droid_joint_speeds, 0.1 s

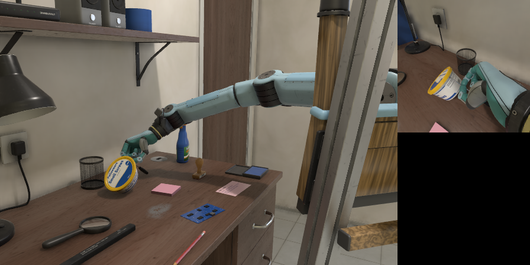R joints -8 90 64 51 -17 42 -29, 789 478 81, -52 30 -80, 45 89 4, 0, tips 19 39 107, 19 51 108, 7 45 63, -10 43 56, -22 42 51. Torso joints 709. Camera -400 584 450, 94 -28 -21, -28 -96 1

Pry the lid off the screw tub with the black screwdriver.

[-0.01, 0.01, 0.01, -0.04, 0.00, 0.03, -0.02, 1.00, 0.000, 0.000, 0.000, 0.000, 0.000, 0.000, 0.000, 0.000, 0.000, 0.000, 0.000, 0.000, 0.000, 0.000, 0.000, 0.000]
